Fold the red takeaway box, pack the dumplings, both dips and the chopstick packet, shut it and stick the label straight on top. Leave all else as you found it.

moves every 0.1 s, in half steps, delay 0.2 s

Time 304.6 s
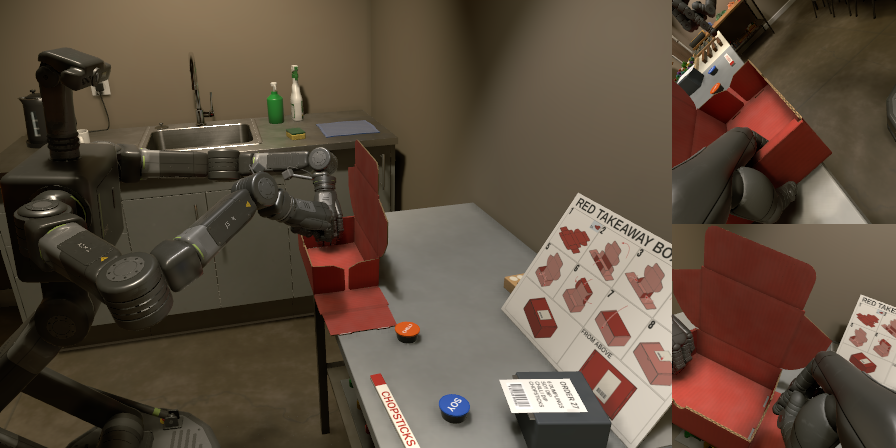C524 R488627524507591542597484520000t521544580i517547624m506544574r490540566l477538560e414603437 L487657596499600505493495600003t518458622i522439626m504441626r488441620l472443609e415613638

R516540444513508512500
hold
R499500501
hold
hold
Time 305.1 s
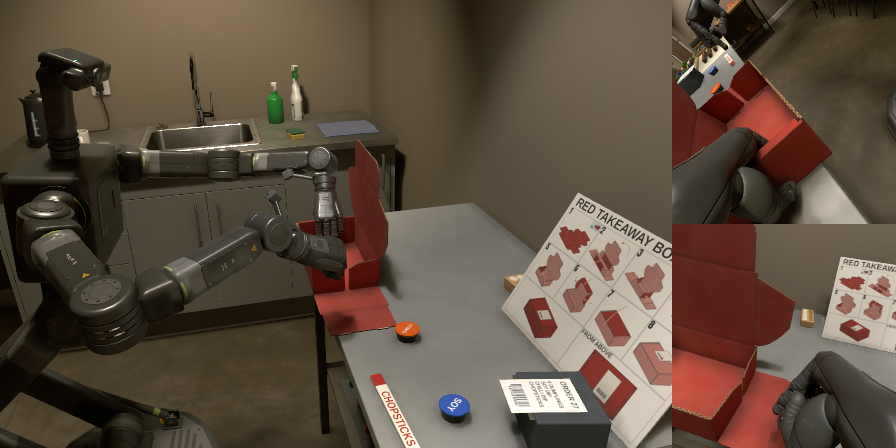C524 R492635512502586551599490513000t521544580i517547624m506544574r490540566l477538560e408607432 L487657596499600505493495600003t518458622i522439626m504441626r488441620l472443609e415613638

hold
L496498502
R494496503 L494498500
R493496505 L493498502
hold
hold
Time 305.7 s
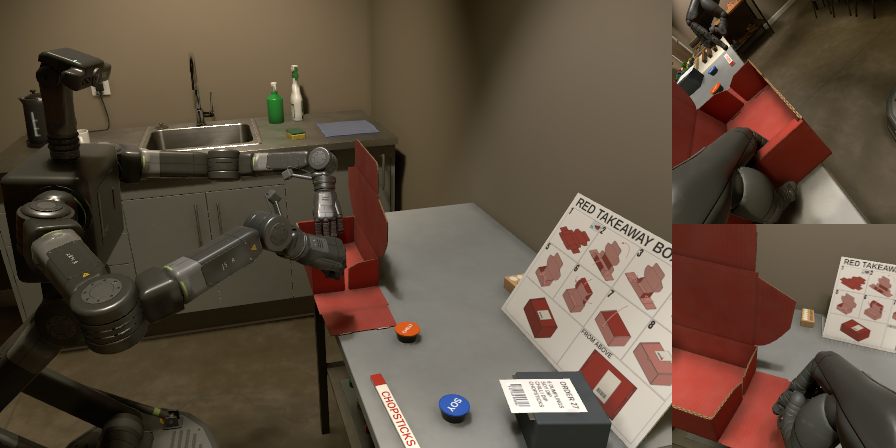C524 R491635513502586550599490513000t521544580i517547624m506544574r490540566l477538560e408607432 L487657596499600505493495600003t518458622i522439626m504441626r488441620l472443609e415614639

hold
Rt500500502i500503501
Rt500500513i499516504m500500510r500499504l500500501
Rt498485535i497536504m499508529r499500523l501498512 Lt501476487i498516494r500501500
Rt495458541i501549500m498535546r498525549l499508536
Rt495448528i504543496m498554538r498552550l495539547
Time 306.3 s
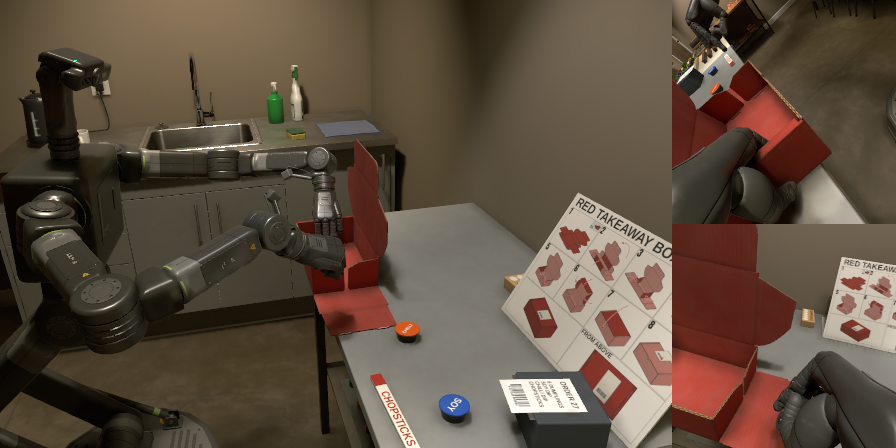C524 R491635513502586550599490513004t520539605i516570629m505546595r490538582l478536567e408607432 L487657596499600505493495600003t518458622i521439626m504441626r488441620l472443609e415614639

Rt497458509i504526496m499548520r498564529l493561530
Ri503513497m500527504r499539507l495555506
Rt500492498i502506498m500514500r500517498l500525496
Rr500508499l501509496
Rr500506499l500505497
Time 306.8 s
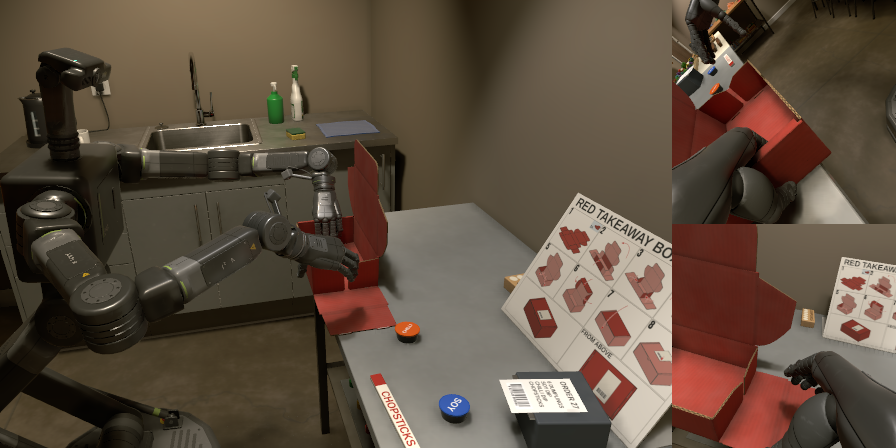C524 R491635513502586550599490513096t515489623i520604625m504602626r487601622l471599605e408607432 L486657596499600505493495600003t518458622i520439626m504441626r488441621l472443609e415614639

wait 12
Lt501476487i500515494r500501500
hold
hold
hold
hold
hold
